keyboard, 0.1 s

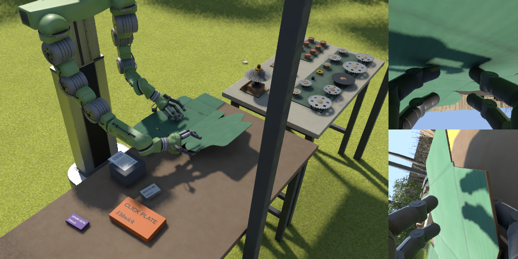R 25 1142 1316, 91 21 35, -6 91 -41, 34, tips 18 -24 147, 18 25 147, -18 27 147, -18 -24 146. L -61 1191 1600, 81 56 -17, 21 1 98, 32, tips 18 25 147, 18 -23 146, -18 -24 147, -18 25 147. Base. Camera 2002, 1 63 78, 100 -1 0

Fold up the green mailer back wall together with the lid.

R> a4 r3 w6 k2 q3 l2 x2 L> z2 thumb 1 -1 0
